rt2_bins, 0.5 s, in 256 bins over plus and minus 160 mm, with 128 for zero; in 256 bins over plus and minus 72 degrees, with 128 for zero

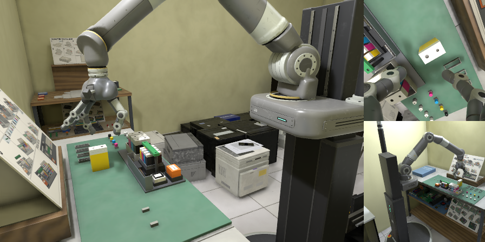R 647 -204 146, 2 -1 -100, 89 -46 2, 65, tips 0 -45 175, 30 125 157, 0 43 178, -30 125 157. Camera 650 628 394, -31 -91 -28, -94 33 -3

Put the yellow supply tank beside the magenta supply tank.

0 148 139 110 128 128 186 144 128 128 128 128 128 128 128 128 128 128 128 128
